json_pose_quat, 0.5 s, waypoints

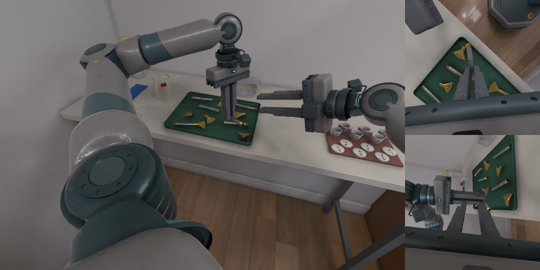R 475 432 165, -31 88 -37, 12 -35 -93, 30. L 428 526 83, 4 -13 -99, -100 -9 -3, 10. Camera 94 79 468, 35 67 -65, 89 -46 0
{"right": {"position": [0.475, 0.432, 0.165], "rotation": [0.552, -0.817, -0.138, 0.094], "gripper": 0.030}, "left": {"position": [0.428, 0.526, 0.083], "rotation": [0.032, 0.736, -0.674, 0.059], "gripper": 0.010}}

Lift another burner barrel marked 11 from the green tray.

{"left": {"position": [0.458, 0.505, 0.118], "rotation": [0.017, 0.489, -0.863, 0.126], "gripper": 0.000}}
